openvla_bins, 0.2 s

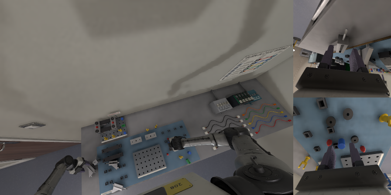R 215 394 829, 0 43 90, 28 86 -42, 38. L -491 556 784, 39 62 68, 56 -75 35, 44. Base. Camera 1009, 0 -43 -90

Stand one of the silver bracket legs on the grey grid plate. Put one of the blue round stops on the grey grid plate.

121 132 137 128 128 128 103 128 128 128 128 128 128 118 128 128 128
